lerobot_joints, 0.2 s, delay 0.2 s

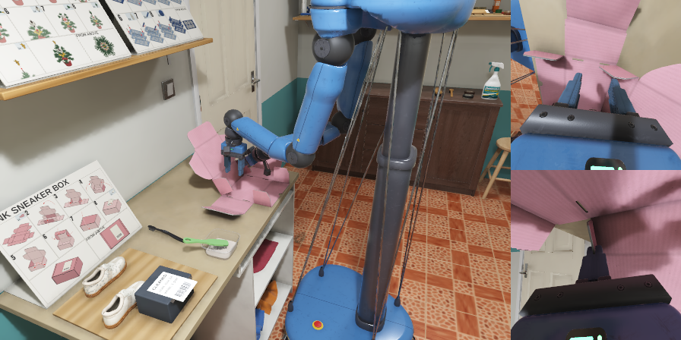R joints -33 0 81 -54 -59 66, 533 -103 80, 74 -34 -58, 31 94 -17, 2. L joints -18 10 97 -1 -104 -73, 483 89 140, 5 0 -100, 100 -1 5, 49. Torso joints 795. Base. Camera -153 1226 807, 38 -80 -46, -91 -41 -3
{"right_j1.pos": -33.2, "right_j2.pos": 0.1, "right_j3.pos": 80.8, "right_j4.pos": -53.8, "right_j5.pos": -59.0, "right_j6.pos": 66.4, "right_grip.pos": 2, "left_j1.pos": -18.0, "left_j2.pos": 9.6, "left_j3.pos": 97.0, "left_j4.pos": -0.9, "left_j5.pos": -103.8, "left_j6.pos": -72.7, "left_grip.pos": 52, "t1.pos": 795.4, "forward.pos": 0.0, "left.pos": 0.0, "turn_left.pos": 0.0}

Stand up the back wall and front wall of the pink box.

{"right_j1.pos": -40.7, "right_j2.pos": -2.3, "right_j3.pos": 66.6, "right_j4.pos": -88.4, "right_j5.pos": -58.5, "right_j6.pos": 109.7, "right_grip.pos": 0, "left_j1.pos": -16.6, "left_j2.pos": 13.8, "left_j3.pos": 88.9, "left_j4.pos": 1.0, "left_j5.pos": -105.1, "left_j6.pos": -73.6, "left_grip.pos": 52, "t1.pos": 795.4, "forward.pos": 0.2, "left.pos": 0.0, "turn_left.pos": 0.0}
